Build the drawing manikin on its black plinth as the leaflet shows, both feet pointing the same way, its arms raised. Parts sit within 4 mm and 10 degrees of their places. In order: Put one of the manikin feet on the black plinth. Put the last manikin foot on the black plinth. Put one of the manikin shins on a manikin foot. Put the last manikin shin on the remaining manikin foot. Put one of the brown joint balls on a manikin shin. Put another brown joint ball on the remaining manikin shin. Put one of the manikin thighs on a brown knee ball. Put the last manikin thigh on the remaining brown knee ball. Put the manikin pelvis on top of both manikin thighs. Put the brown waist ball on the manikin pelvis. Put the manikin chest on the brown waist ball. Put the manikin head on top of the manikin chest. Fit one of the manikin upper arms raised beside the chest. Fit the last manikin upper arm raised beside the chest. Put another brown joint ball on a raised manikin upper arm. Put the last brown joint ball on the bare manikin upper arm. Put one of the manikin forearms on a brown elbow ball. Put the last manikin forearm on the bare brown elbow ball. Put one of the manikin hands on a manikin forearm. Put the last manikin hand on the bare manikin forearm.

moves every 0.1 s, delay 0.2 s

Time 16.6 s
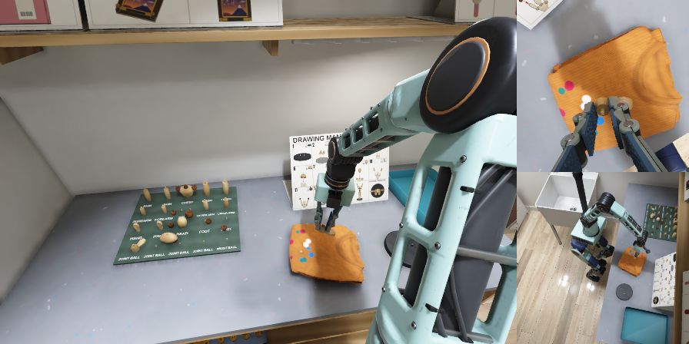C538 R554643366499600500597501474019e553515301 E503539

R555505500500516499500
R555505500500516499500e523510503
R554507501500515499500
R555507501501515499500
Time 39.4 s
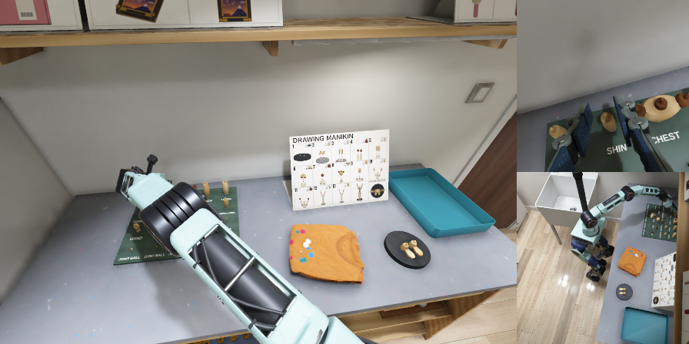C538 R403652422490568573599501513033e468571312 E503539

R500523500
R500513500500500500500
R501505500
hold
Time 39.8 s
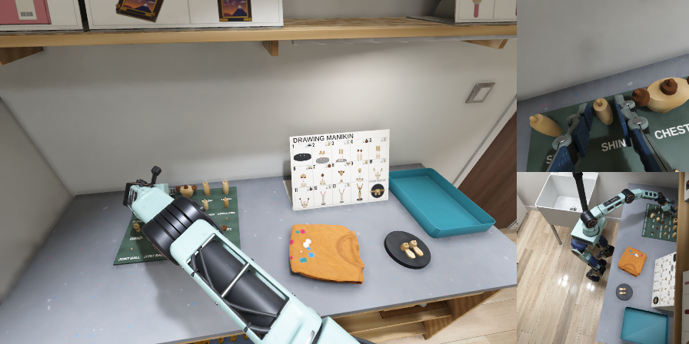C538 R403663422490567573599501514033e466580312 E503539

hold
R500500500500500500467
hold
hold
hold
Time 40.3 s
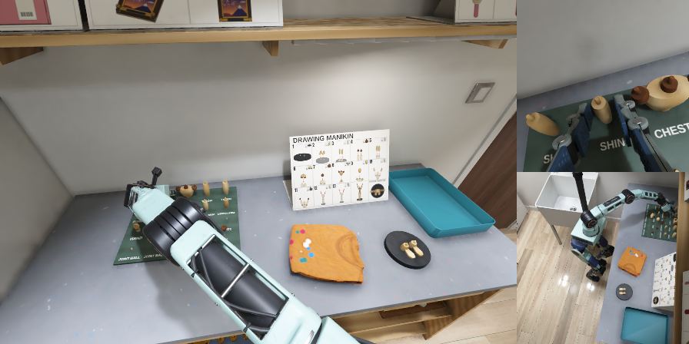C538 R403664422490567573599501514032e466581313 E503539

hold
hold
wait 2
R500488500500501500500
R501475500
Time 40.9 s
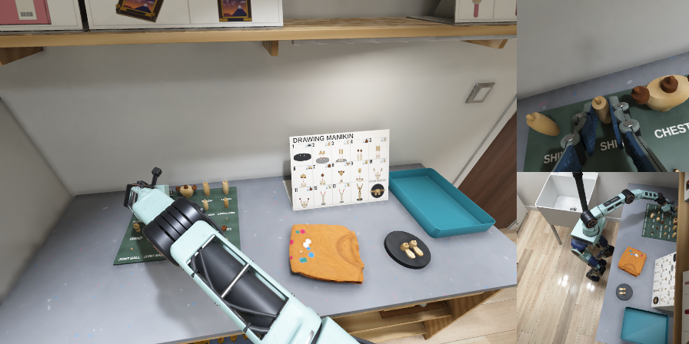C538 R403664422490567573599501514019e466581313 E503539

R507461498499503500500
R515455496497506500500
R527458493497507500500
R539468490497508500500
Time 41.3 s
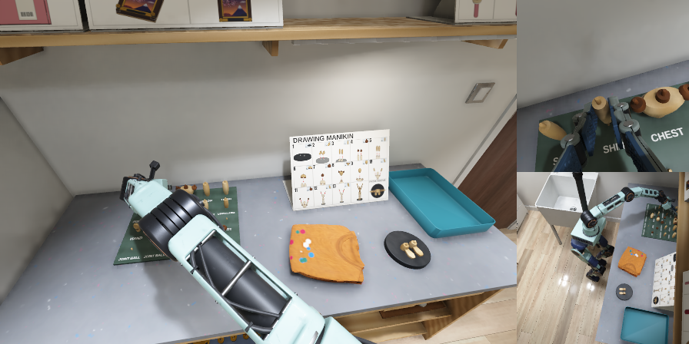C538 R404654422491567574599501511019e467573312 E503539

R548481488498508500500
R552491487498507499500
R553499486498506499500
R554502486498506500500e511472487
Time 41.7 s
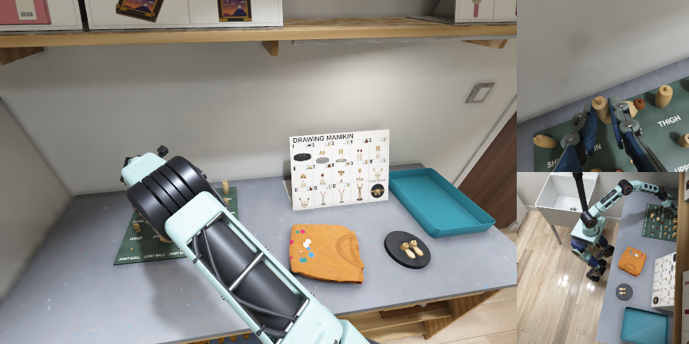C538 R420640418498570572600502501019e471553307 E503539

R555502486499506500500e510476487
R555502486499507499500
R553502486498507499500
R553502486499506499500
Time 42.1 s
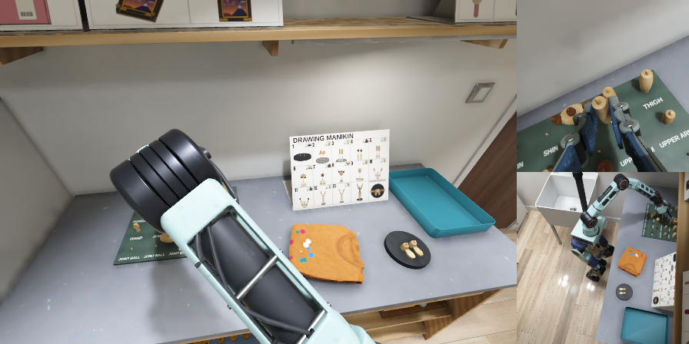C538 R443640412504571571600502493019e476540300 E503539

R553502487499506500500
R554502486499506500500
R554502486499506499500
R553502486499506499500
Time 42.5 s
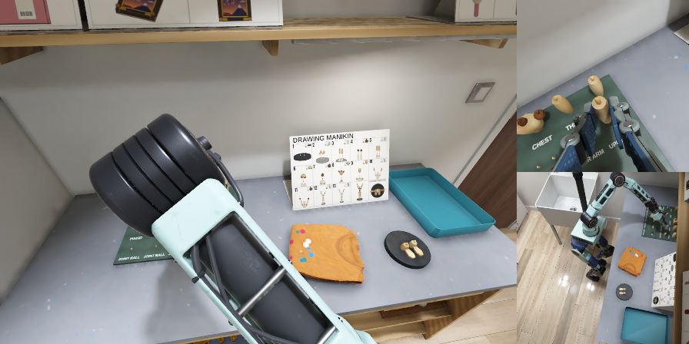C538 R466640406510572569599502484019e478533294 E503539

R553502486499506499500
R554502487500506500500
R554502486500506499500
R553501486500507499500
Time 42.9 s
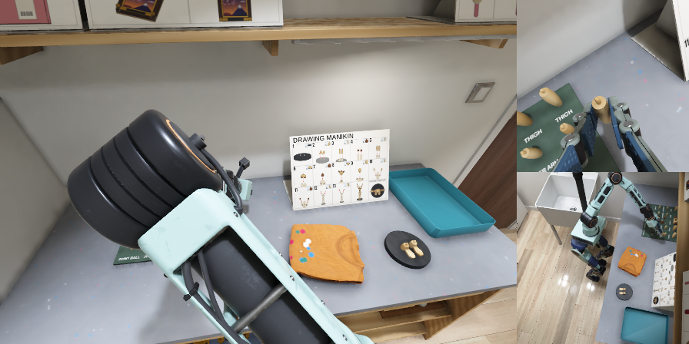C538 R490641400516572567597501476019e477531289 E503539

R552501487500507499500e492508500
R553502487500506499500e490511503
R553502486500505500500e492513507
R554502486500506499500e495513511
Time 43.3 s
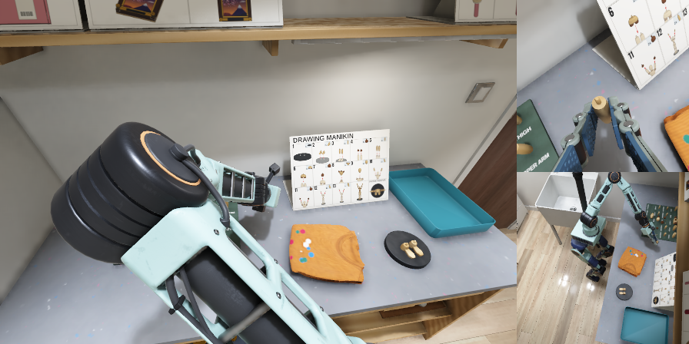C538 R513642395522572565594501467019e474533287 E503539

R554502486500506499500e497513514
R553501486501506499500e499513517
R553501486501506499500e502513521
R554502486501506499500e505514526
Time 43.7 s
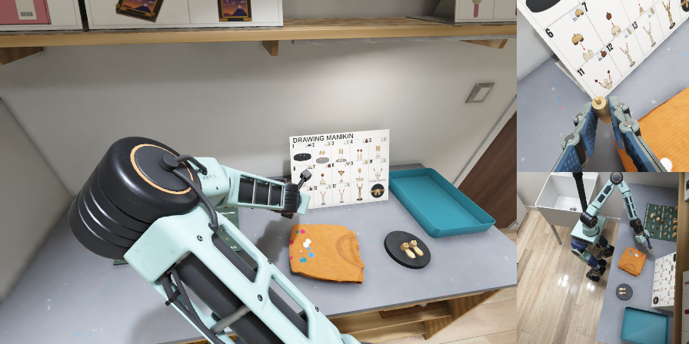C538 R537643389528572564592500460019e471539292 E503539

R554502487501506499500e509514528
R553501487501506499500e513514529
R553501486500506499500e516513530
R553501486501506500500e520514533
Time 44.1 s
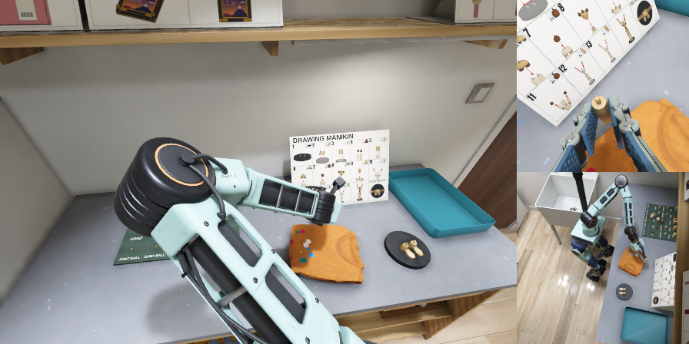C538 R560644383534571562588500452019e474545303 E503539

R552502487501506499500e523514532
R553502486501506499500e527514532
R553501487501505499500e532513532
R553501487502505499500e535514531
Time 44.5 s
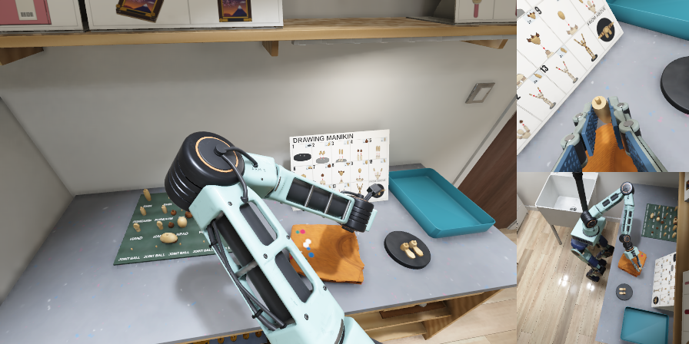C538 R583644377540570560583500445019e482550317 E503539

R553502486502505499500e538513528
R552503486501505499500e540512525
R552504487501505499500e542515524
R548508487501505499500e539518521
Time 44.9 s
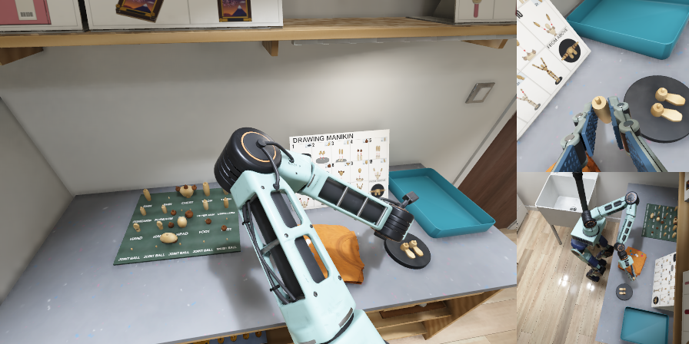C538 R606645372545568558579501439019e498556330 E503539

R535511490501504499500e529518515
R520512495501503499500e517515509
R508508498501502499500e506510505
Re500506502
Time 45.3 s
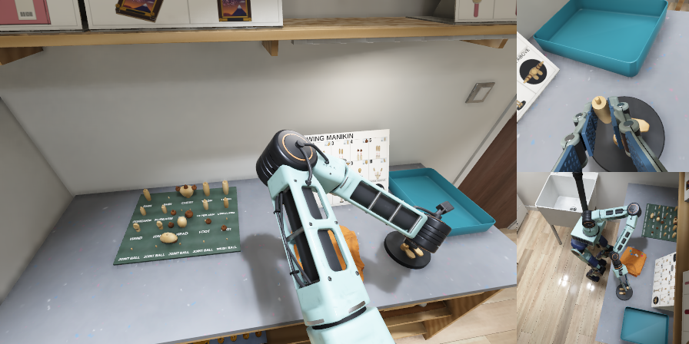C538 R626648367549567556575501434019e514562339 E503539

hold
hold
R503502498499500500500
R506504496499500501500
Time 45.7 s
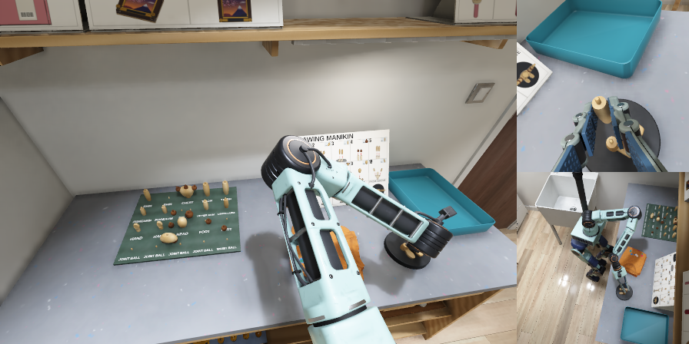C538 R629651366550566556574501432019e516566340 E503539

R507505496499500501500
R505504497
R502504498499500500500
R501504499
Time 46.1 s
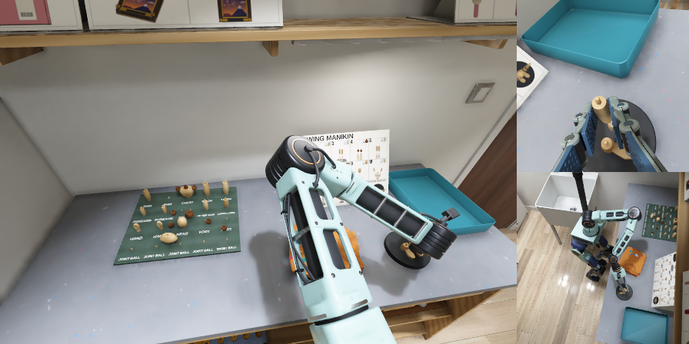C538 R631652365550567555574501432019e518566341 E503539

R501505500
R501505500
R500505499
R500506500
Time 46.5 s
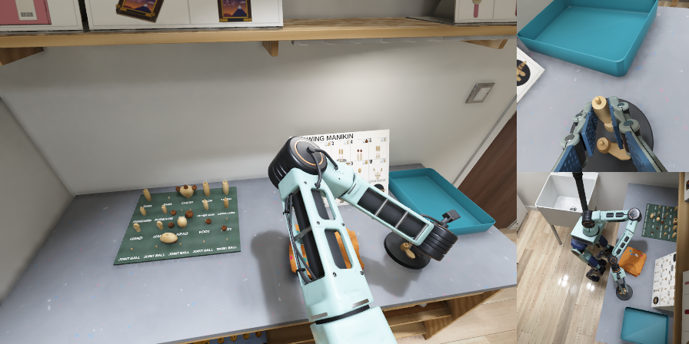C538 R631654365550568554574500432019e519567342 E503539

R500507500
R500506501
hold
hold
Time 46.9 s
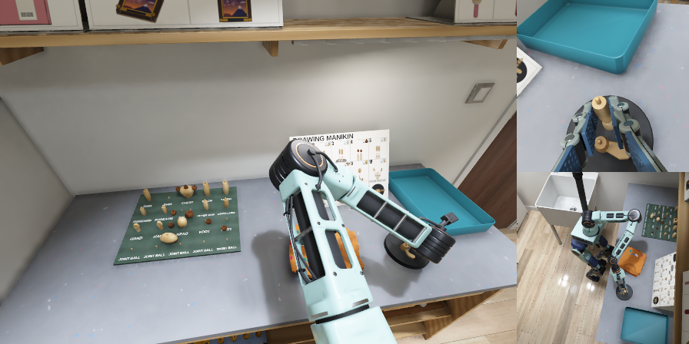C538 R631657364550568554574500432019e520569342 E503539

R500501501
hold
R500501501500500500511
hold
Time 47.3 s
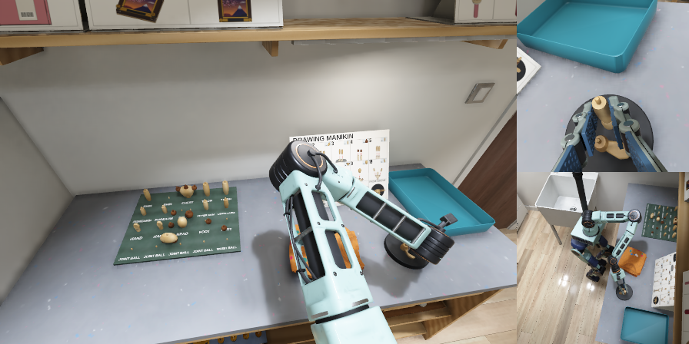C538 R631657364550568554574500432019e520570343 E503539

hold
hold
hold
hold
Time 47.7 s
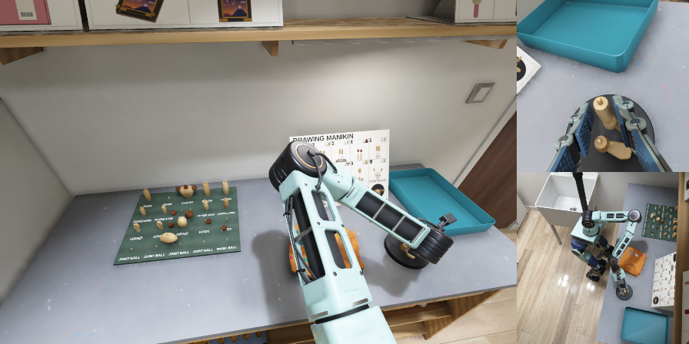C538 R631657365550568554574500432030e520570342 E503539

R500489499e497495498
R500477500e496483494
R497470501499498501500e497473491
R491470502499497501500e492471489
R474477507498496501500e478475485
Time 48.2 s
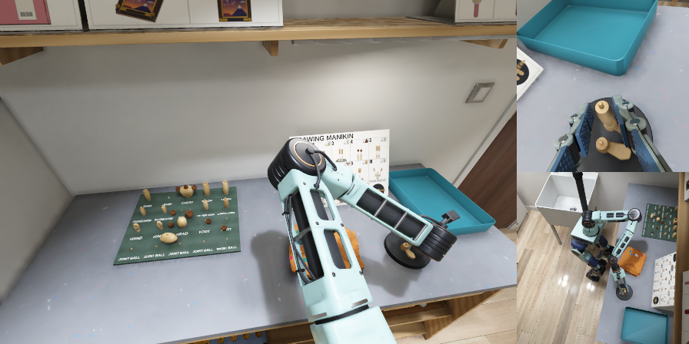C538 R631652365550567554574500432030e519566341 E503539

R458486512497494501500e464480482
R449493514497494500500e457483478
R451498513498496500500e461485477
R471499508499498501500e484479482
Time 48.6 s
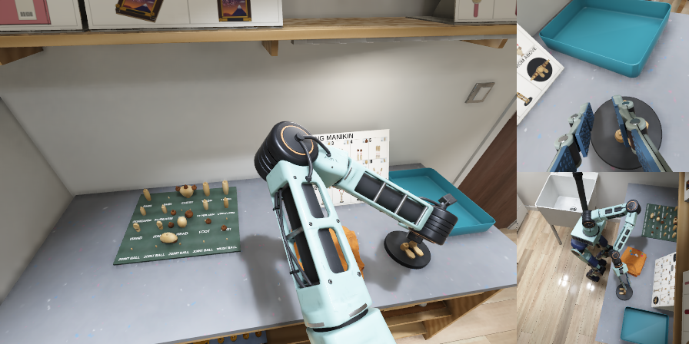C538 R621642367545570555578499437030e510555335 E503539

R490500503e509471487
Re522467489
Re524468488
R500500500e524471487
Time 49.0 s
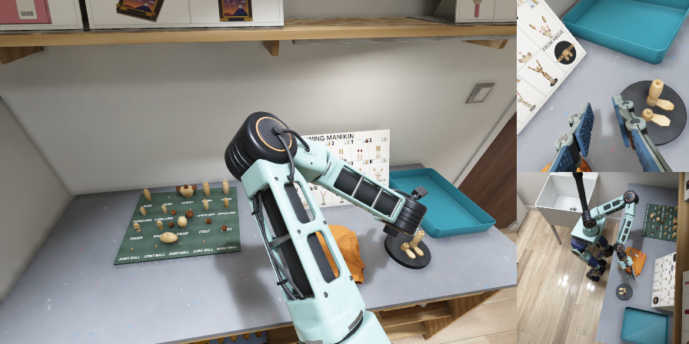C538 R607641371543571556580498440030e502546327 E503539

Re523474487
Re523476487
Re523478488
Re523481488
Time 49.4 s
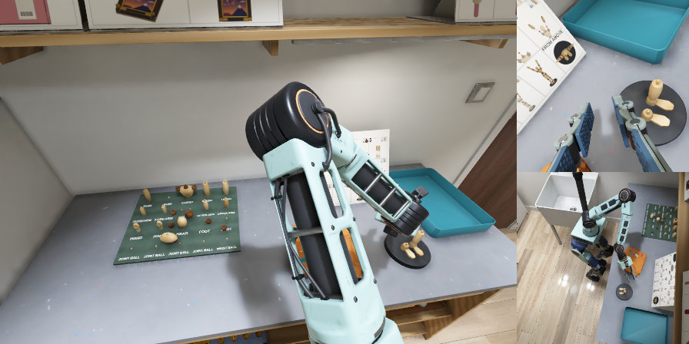C538 R607641371543571556580498440030e512534322 E503539

R495500501500499500503e517483487
R475500507499497500500
R456500512498495501500
R447499514497494501500
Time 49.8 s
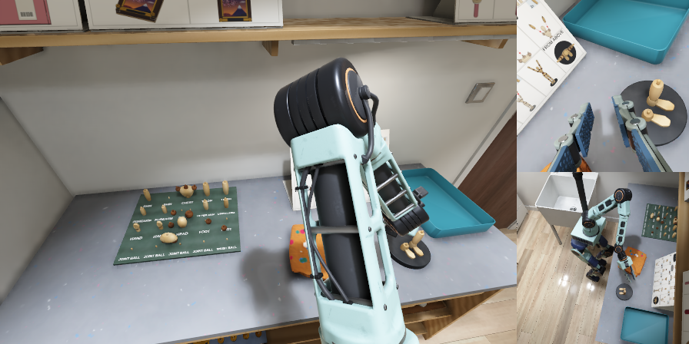C538 R607641371543571556581498441032e520526317 E503539

R447500514497494501500
R447500514498494501500e474496483
R447500514498494501500e475497484
R447500514498494501500e479497483
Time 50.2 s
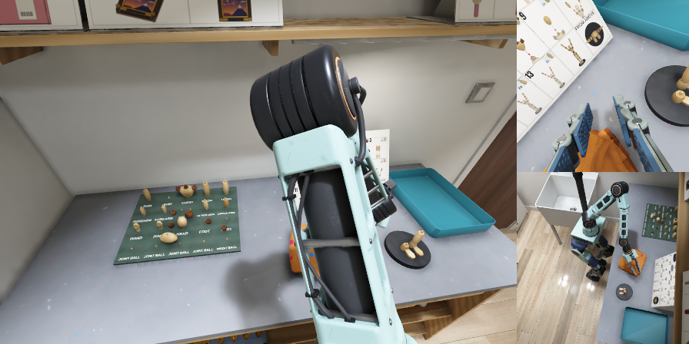C538 R586641376537573557585497447033e511522309 E503539

R449500514499494501500
R449499515499494501500
R448499515498493501500
R448500514498493501500
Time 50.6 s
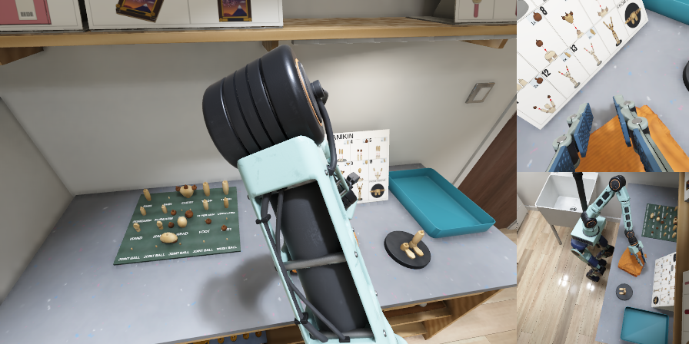C538 R563641382532575558589497455033e501521301 E503539

R448500514499494501500
R447500514499494501500
R448500514499494501500
R448500514499494501500
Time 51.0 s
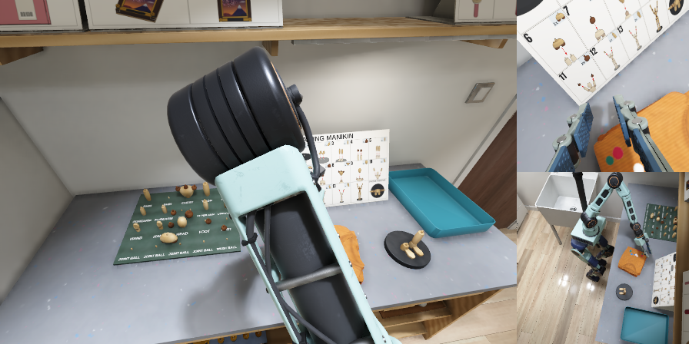C538 R540641388525577559593497464033e496521296 E503539

R448500513499494501500
R447499513499494501500
R448499514500494501500
R447500514500494501500
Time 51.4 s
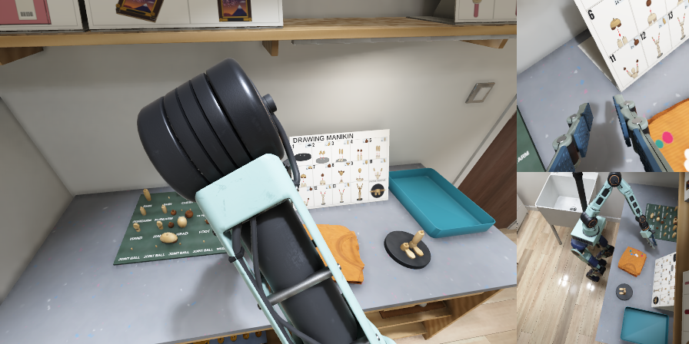C538 R517641394520578559596497472033e491522293 E503539

R447501513500494501500
R448501513500493501500
R447501512500493501500e495508507
R447500512500494501500e495509508
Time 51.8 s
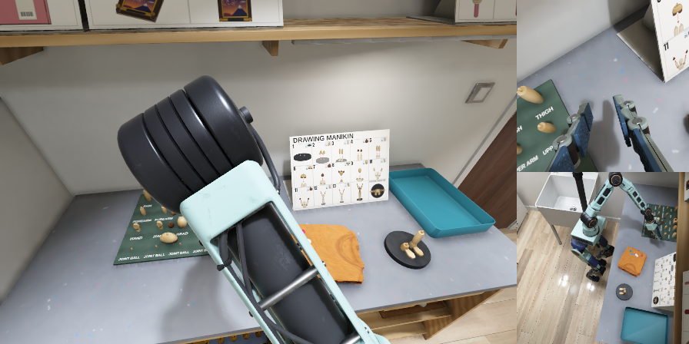C538 R494641399514579560598498480033e486525294 E503539

R447500512500493501500e493511508
R447501512500490501500
R447502512501489501500
R447502511502488502500
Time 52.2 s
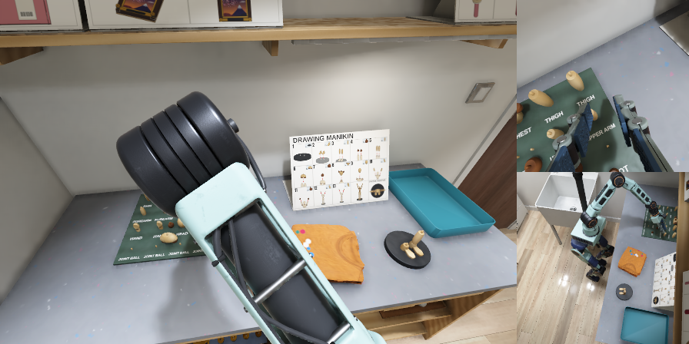C538 R470641405507579560599499490033e483530297 E503539

R446502510502487502500
R447501510502487502500
R447502510503488502500
R446503510503488502500
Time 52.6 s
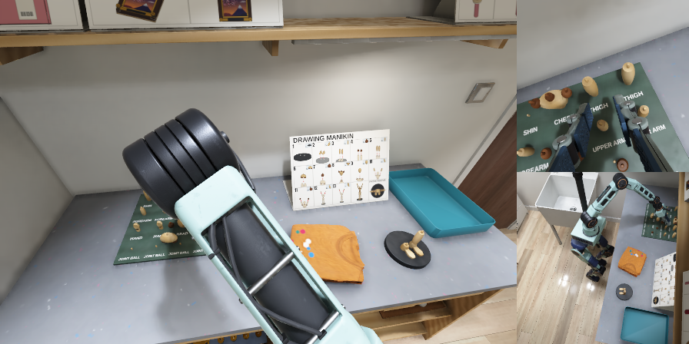C538 R447642409496578562600500507033e481536301 E503539

R445502510504488502500
R446502510504488502500
R445503508504489502500
R447503509504490502500
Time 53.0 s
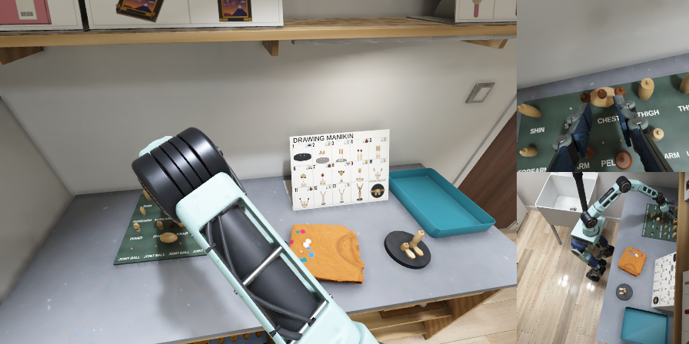C538 R424643413483576563597501524033e477544306 E503539

R446504509504491502500
R448506510504491502500
R451508508505491502500
R464510506505492501500
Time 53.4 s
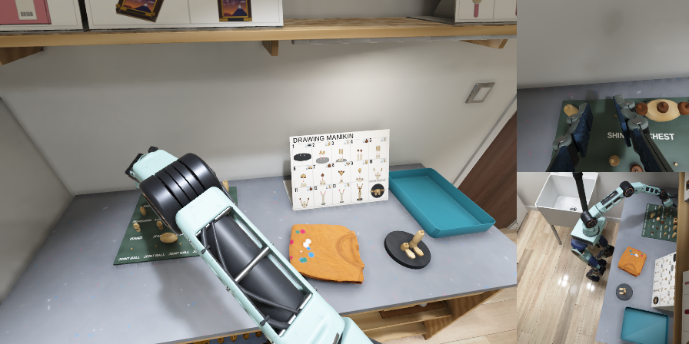C538 R400644417473572564592502538033e472558312 E503539

R477510503504493501500
R491506502
hold
hold
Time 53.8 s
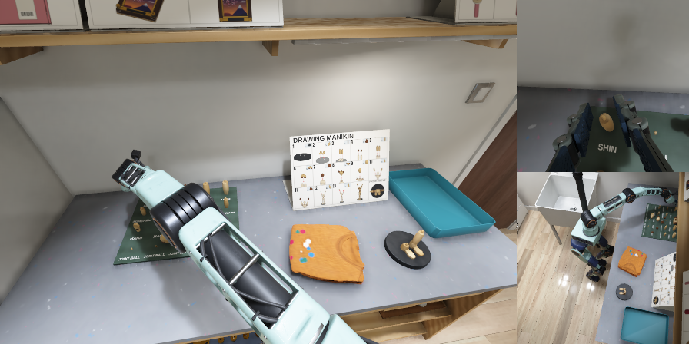C538 R384648419465568564588500548033e470575316 E503539

hold
R499511501
R499523501501499500500
R499531500
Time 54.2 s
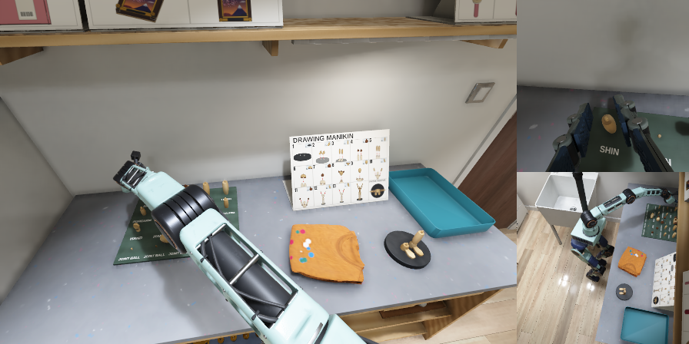C538 R384648419463568564587501549033e470576316 E503539

R500530499
R500523500
R500515500
hold
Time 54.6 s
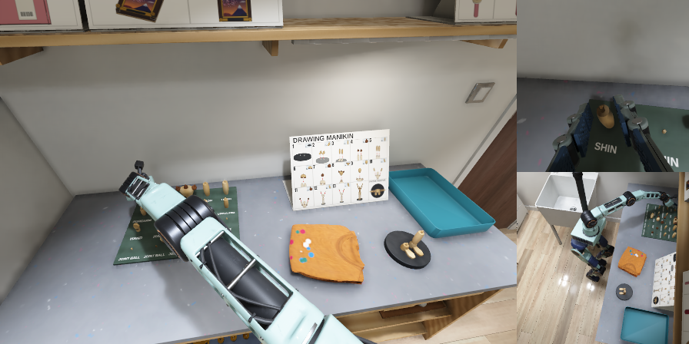C538 R384660420463567564587500550033e469584316 E503539

hold
R500500500
R500501500500500500467
hold
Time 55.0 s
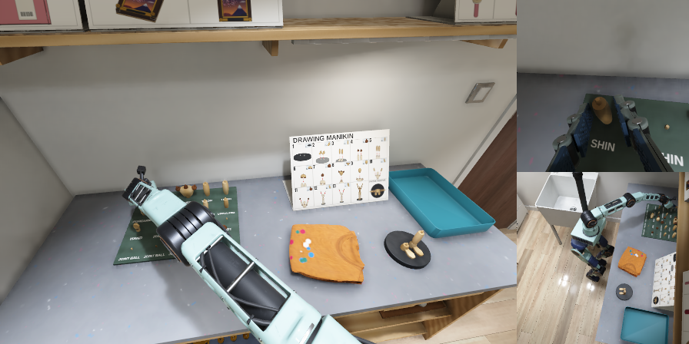C538 R384664420463567564587500550033e468587316 E503539

hold
hold
hold
hold
